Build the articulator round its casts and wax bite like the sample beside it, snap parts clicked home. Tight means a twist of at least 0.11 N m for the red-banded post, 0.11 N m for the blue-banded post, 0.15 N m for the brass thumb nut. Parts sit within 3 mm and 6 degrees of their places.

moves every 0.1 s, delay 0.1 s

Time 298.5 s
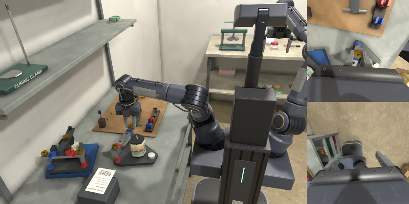C533 R658631559500600500597500474110e669605489 L461680472500600500598500481024e531624439

L500499499500554501500
L500500499500556501500
L500500499500556500500e492515490
L500500499500557500500
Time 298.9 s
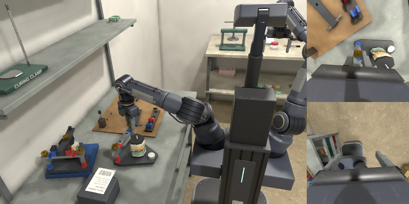C533 R658631559500600500597500474110e669605489 L461680472500600500556500417024e526633432

L500500499500548501500
L500500499500532500500
L500500499500523500500
L500500499500519500500
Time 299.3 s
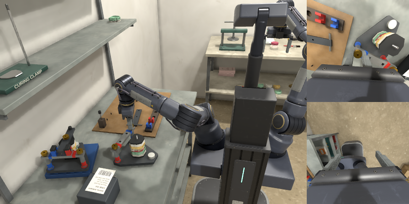C533 R658631559500600500597500474110e669605489 L461680472500600500497500400024e523639429

L500500499500519500500
L500500499500518500500
L500500499500513500500
L500499499500506500500
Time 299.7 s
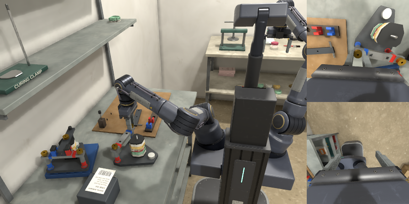C533 R658631559500600500597500474110e669605489 L461680472500600500470500405024e521643427

hold
hold
L500500500500500500500
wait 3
L500500499500499500510
L500500499500499500508
hold
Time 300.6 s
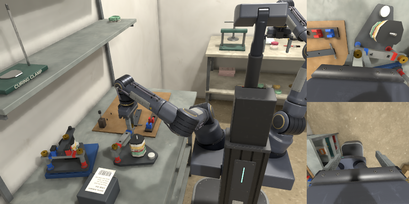C533 R658631559500600500597500474110e669605489 L461680472500600500466500406024e520643427

hold
hold
hold
L501499501500497500500
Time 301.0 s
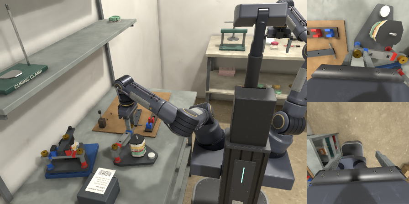C533 R658631559500600500597500474110e669605489 L460680472500600500466500406032e520643427

L501499501500478500500
L501499500500456500500
L501499500500445500500e522464517
L500499500500444501500
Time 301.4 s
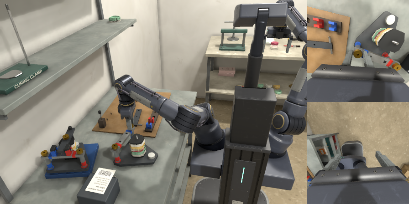C533 R658630559500600500597500474110e669605489 L461680472500600500499500400032e523639429

L500499500500443501500
L500499500501442500500
L501499500501443500500
L501500499500443500500
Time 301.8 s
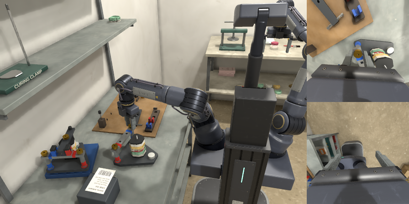C533 R658631559500600500597500474110e669605489 L460680472500600500575500434032e531625438

L500500500500443500500
L500499500500443500500
L500499500500443500500
L500499499500442500500
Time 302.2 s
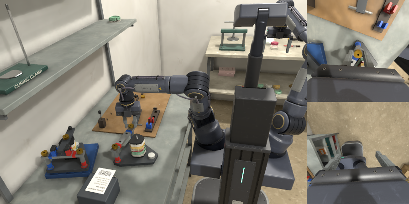C533 R658631559500600500597500474110e669605489 L461680472500600500599500512032e535614450

L500500500500443500500
L501500500501443500500
L501500500501443500500
L500499499500444500500
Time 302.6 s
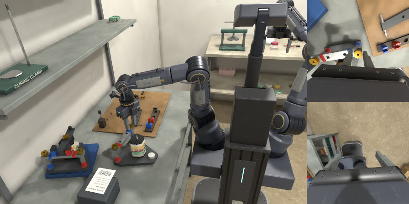C533 R658631559500600500597500474110e669605489 L461680472500600500555500584032e537606466

L500499499500442500500
L500499500500442500500
L501500500500444500500
L501500500501443500500
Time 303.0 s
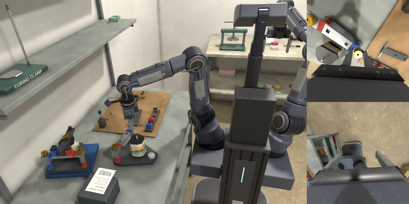C533 R658631559500600500597500474110e669605489 L460680472500600500473500596032e536602482

L501500499501443500500
L500499499500445500500
L500499500500465500500
L500500500500486500500
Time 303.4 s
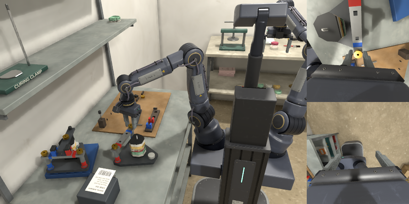C533 R658631559500600500597500474110e669605489 L461680472500600500410500544032e534601491

hold
hold
L501499499500500500486
hold
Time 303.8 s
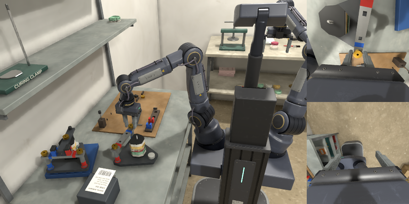C533 R658631559500600500597500474110e669605489 L460680472500600500406500533032e533601492

hold
hold
L500500499501503500500
L500500499501521500500
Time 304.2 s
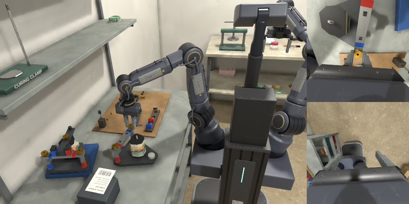C533 R658631559500600500597500474110e669605489 L461680472500600500406500533024e533601492

L500500499500541500493
L500500499500551500504e505500481
L500500499500554500500
L500500499500555500500
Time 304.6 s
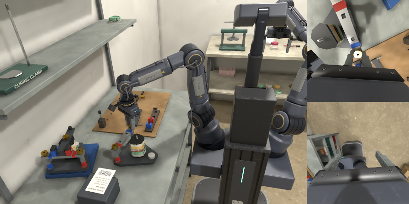C533 R658631559500600500597500474110e669605489 L461680472500600500442500581024e534601488

L500500499500554500500
L500500499500554500500
L500500499500553500500
L500500499500541500500
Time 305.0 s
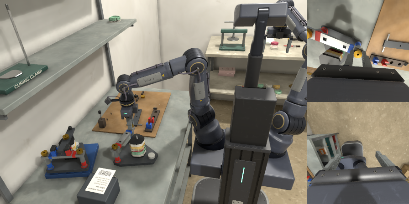C533 R658631559500600500597500474110e669605489 L461680472500600500518500598024e536603476

L500500499500527501500
L500500499500519501500
L500500499500518500500
L500500499500517500500
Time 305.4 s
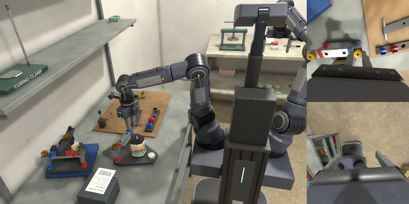C533 R658631559500600500597500474110e669605489 L461680472500600500556500583024e537605467

L500500499500519500500
L500500499500531500500
L500500499500545500500
L500500499500552500500
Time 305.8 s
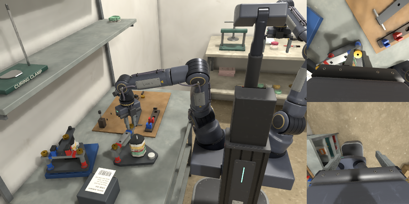C533 R658631559500600500597500474110e669605489 L461680472500600500584500554024e536608461

L500500499500554501500
L500500499500553501500
L500500499500553500500
L500500499500554500500
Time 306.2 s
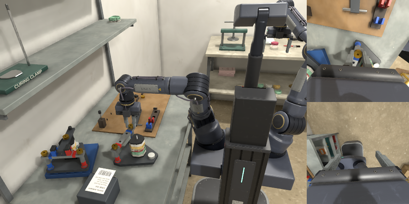C533 R658631559500600500597500474110e669605489 L461680472500600500597500477024e534616447

L500500499500555500500
L500500499500554500500
L500500499500554500500
L500500499500555500500
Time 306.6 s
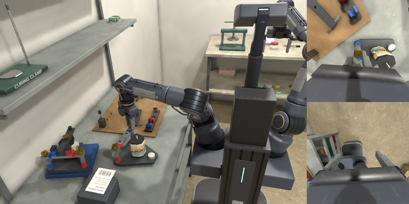C533 R658631559500600500597500474110e669605489 L461680472500600500550500414024e530626437

L500500499500551500500e486527484
L500500499500533500500
L500500499500513500500
hold
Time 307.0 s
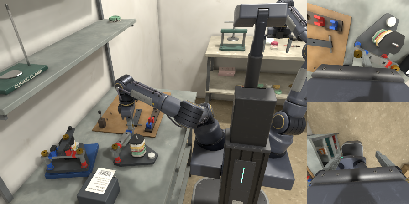C533 R658631559500600500597500474110e669605489 L461680472500600500492500400024e525636430

hold
L500500500500500500500
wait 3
L500500499500499500510
L500500499500499500508
hold
hold
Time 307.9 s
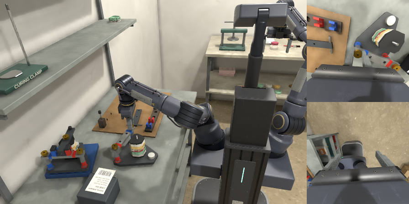C533 R658631559500600500597500474110e669605489 L461680472500600500491500400024e524637430

hold
hold
L501499501500499500500
L501499501500482500500
L501499500500459500500
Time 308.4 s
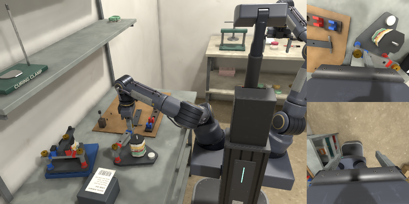C533 R658631559500600500597500474110e669605489 L460680472500600500492500400032e524637430

L501499499500446500500
L500500500500444500500
L500500500500443500500
L500499500500443500500
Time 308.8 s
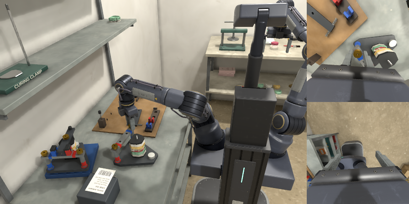C533 R658631559500600500597500474110e669605489 L461680472500600500559500419032e530627436

L501499500500442500500
L500499500500443501500
L500500499500443501500
L501500499501444500500
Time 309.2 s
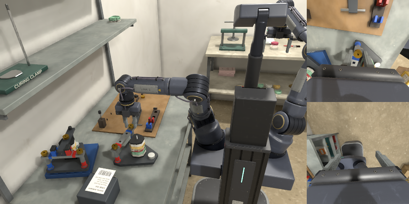C533 R658631559500600500597500474110e669605489 L460680472500600500600500492032e535616448

L501500500501444500500
L500499500500443500500
L500499500500444499500
L500499500500444500500
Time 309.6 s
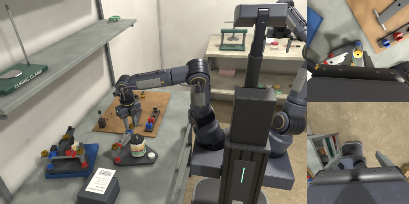C533 R658631559500600500597500474110e669605489 L461680472500600500571500570032e537607463

L501500499500442500500
L501500500501442500500
L500500500501442500500
L500499499500444500500
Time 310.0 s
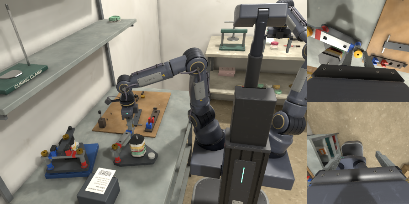C533 R658631559500600500597500474110e669605489 L461680472500600500494500600032e536602479

L501499499500444500500
L501499500500442500500
L500500500500443500500
L500500499501444500500
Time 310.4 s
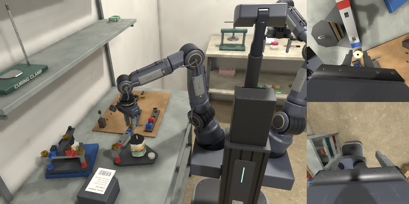C533 R658631559500600500597500474110e669605489 L461680472500600500421500561032e534601490

L500500499501460500500
L501499500500483500500
L501499500
L500500499500500500500
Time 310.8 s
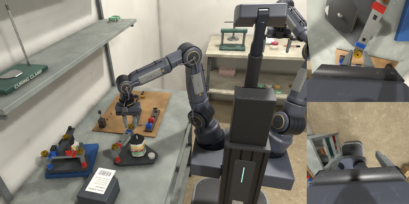C533 R658631559500600500597500474110e669605489 L460680472500600500400500508032e533601494

L500500499
L500499499500500500486
hold
hold
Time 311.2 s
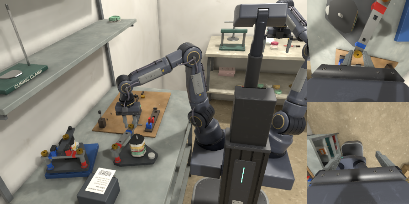C533 R658631559500600500597500474110e669605489 L460680472500600500400500508032e533601494

hold
L500500500500501500500
L500500500500517500500
L500500500500539500493
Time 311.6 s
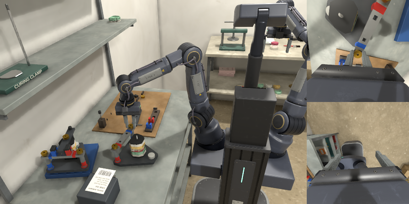C533 R658631559500600500597500474110e669605489 L461680472500600500400500508024e533601494

L500500500500552500504e504500485
L500500500500555500500
L501500500500554500500
L501500499500554500500
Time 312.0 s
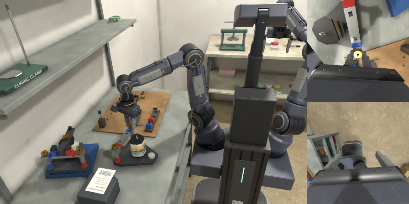C533 R658631559500600500597500474110e669605489 L460680472500600500428500569024e534601489

L501500499500544500500
L501500499500530500500
L501500499500520500500
L501500499500518500500
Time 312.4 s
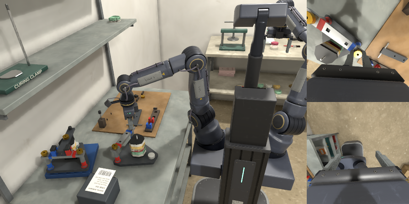C533 R658631559500600500597500474110e669605489 L460680472500600500484500599024e536602481

L501500499500518500500
L501500499500518500500
L501500499500529500500
L501500499500544500500
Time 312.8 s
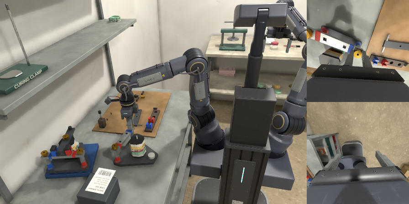C533 R658631559500600500597500474110e669605489 L460680472500600500511500599024e536603476

L501500499500553500500
L501500499500555500500
L501500499500554500500
L501500499500555500500
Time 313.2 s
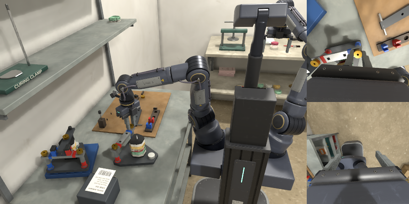C533 R658631559500600500597500474110e669605489 L460680472500600500574500567024e537607463

L500500499500555500500
L500500499500555500500
L500500499500554501500
L500500499500556501500
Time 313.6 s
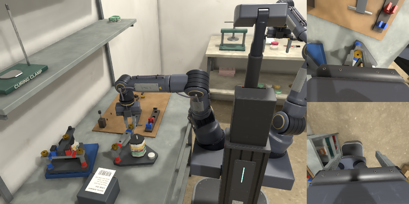C533 R658631559500600500597500474110e669605489 L461680473500600500600500492024e534615448

L500500499500555500500
L500500499500555500500
L500500499500555500500
L500500499500554500500
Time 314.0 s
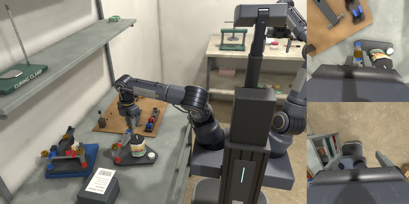C533 R658631559500600500597500474110e669605489 L461680472500600500561500421024e530626437

L500500499501555500500
L500500499501554500500e484528484
L500500499500538500500
L500500499500518500500
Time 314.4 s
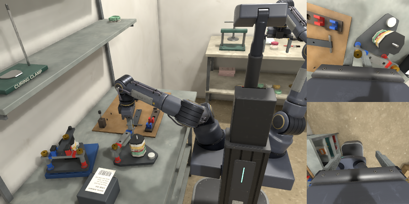C533 R658631559500600500597500474110e669605489 L461680472500600500485500401024e524637430

hold
hold
L500500499500499500510
L500500499500499500508
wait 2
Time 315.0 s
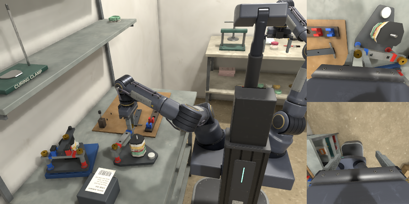C533 R658631559500600500597500474110e669605489 L461680472500600500469500405024e523639429

L500500500
hold
L500499501500499500500
L500499500500483500500
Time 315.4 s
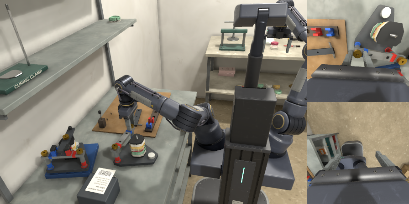C533 R658631559500600500597500474110e669605489 L461680472500600500470500405032e523639429

L501500500500460500500
L501500500500446500500
L501499500500442500500
L500499500500442500500
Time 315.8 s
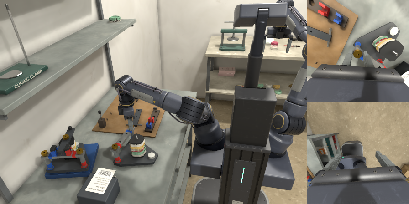C533 R658631559500600500597500474110e669605489 L460680472500600500529500404032e526633432

L500499500500443501500
L500500500500443501500
L501500500500444500500
L501499499501443500500
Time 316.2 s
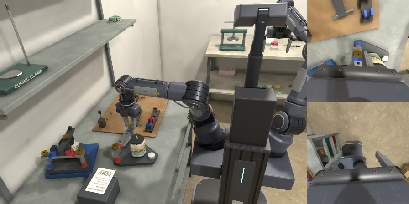C533 R658631559500600500597500474110e669605489 L460680472500600500591500459032e532621442

L500499499501443500500
L500499500500443500500
L500499500500443500500
L501500500500442500500
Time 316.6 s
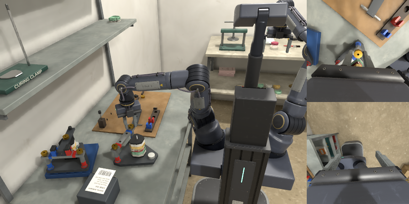C533 R658631559500600500597500474110e669605489 L460680472500600500591500542032e536611455

L501500500500442500500
L501500500500443500500
L500499499501444500500e499491533
L500499499501444500500
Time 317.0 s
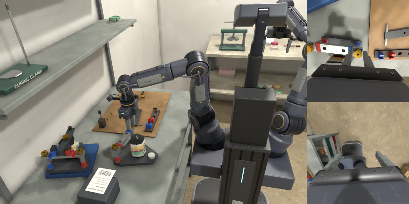C533 R658631559500600500597500474110e669605489 L461680472500600500527500596032e537604471

L500499499500444500500
L501500500500443500500
L501500500501442500500
L500500499501443500500
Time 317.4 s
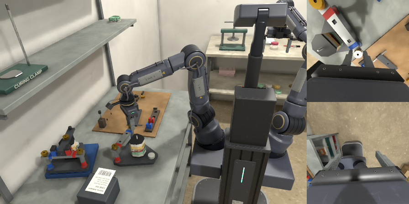C533 R658631559500600500597500474110e669605489 L461680472500600500446500584032e535601485

L500499499500443500500
L500500500500460500500
L500500500500483500500
hold
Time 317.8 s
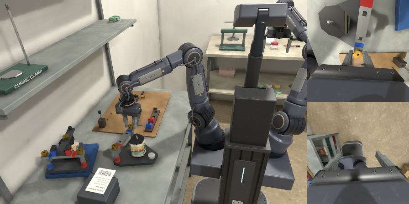C533 R658631559500600500597500474110e669605489 L460680472500600500405500531032e533601492

L501499499500500500500
hold
L501499499501500500480
hold
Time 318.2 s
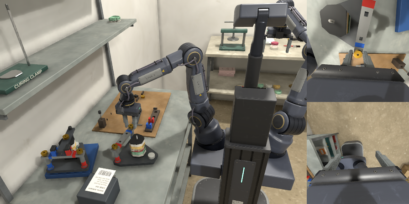C533 R658631559500600500597500474110e669605489 L461680472500600500405500530032e533601493

L500500500
hold
hold
hold
